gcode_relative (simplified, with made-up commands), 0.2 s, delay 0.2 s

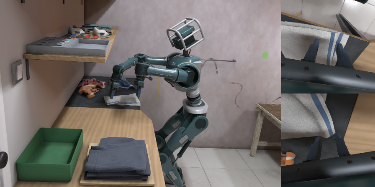R 559 66 874, 21 0 -98, -31 95 -6, 32. L 354 -17 870, 7 0 -100, -9 100 -1, 41. Base. Camera 438 1941 1516, -5 -95 -31, -100 3 6

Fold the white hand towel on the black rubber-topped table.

T1 G91 G1 X2.2 Y4.8 Z-15.3 A-4.4 B-2.9 C1.9 S32.2
T2 G91 G1 X4.0 Y0.5 Z-15.2 A-0.3 B1.9 C2.2 S30.6
